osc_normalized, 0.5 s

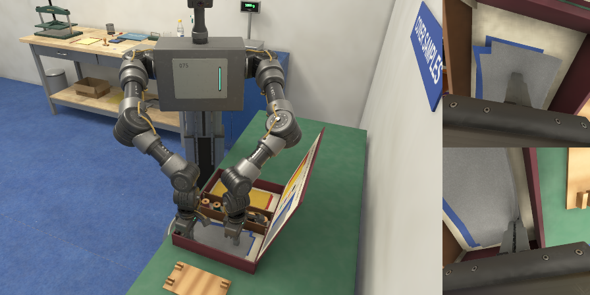R 537 -42 829, 0 1 -100, 91 -41 0, 2. L 556 130 821, 2 3 -100, 91 -41 0, 0. Base. Camera 1319 52 1752, -83 2 -56, 2 100 0

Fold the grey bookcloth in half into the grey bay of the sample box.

[0.000, 0.000, 0.000, 0.000, 0.000, 0.000, 0.92, -0.054, -0.021, -0.001, -0.001, -0.003, 0.063, 1.00, 0.000, 0.000, 0.000]
